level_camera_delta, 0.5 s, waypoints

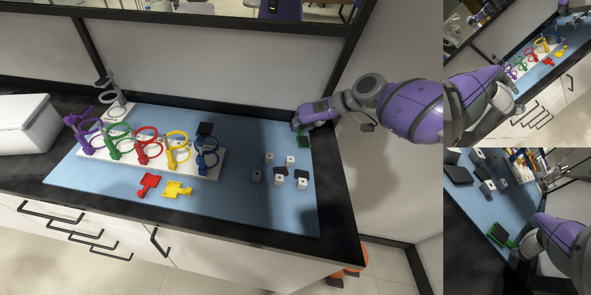R 265 468 493, 2 93 37, -100 0 6, 2, tips 15 35 124, 17 59 125, 6 44 71, -10 40 63. L -436 294 149, 0 100 0, -34 0 -94, 17, tips 15 -25 124, 15 -70 125, 6 -44 74, -10 -40 66. Base. Head -14 49. Camera 497, 0 75 66, 100 0 0

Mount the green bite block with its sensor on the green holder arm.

R465452463498526500498t502517495i502483494m500500495r500501495 L500500500500500500501t500500500i499500500m500500500r500500500 B500500500
